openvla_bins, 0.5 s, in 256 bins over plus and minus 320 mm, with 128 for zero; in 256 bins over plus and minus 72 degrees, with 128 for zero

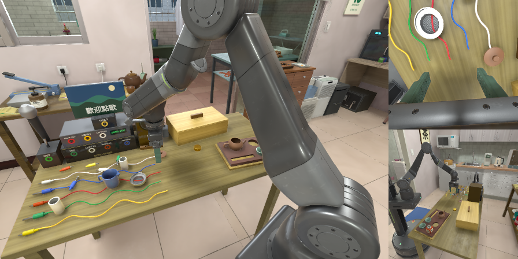R -140 88 727, -1 84 54, -17 -54 83, 80. Base. Camera 574, 1 -84 -54

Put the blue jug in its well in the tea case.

75 140 109 128 132 130 185 128 128 128
